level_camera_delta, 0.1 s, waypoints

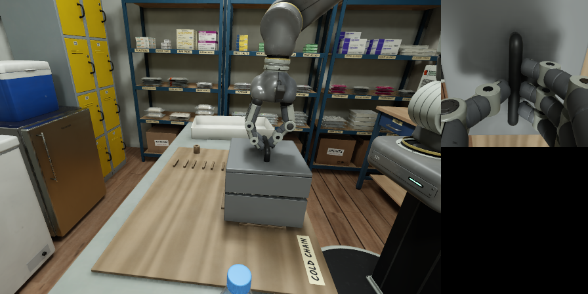R 128 215 563, -4 100 -3, -99 -3 12, 7, tips 0 -16 175, 30 14 178, 0 14 178, -30 15 178. Base. Camera 418, 1 39 92, 100 -2 0

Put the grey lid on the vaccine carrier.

R502501499500499498493t500517492i500490496m500490496r500491496 B500500499
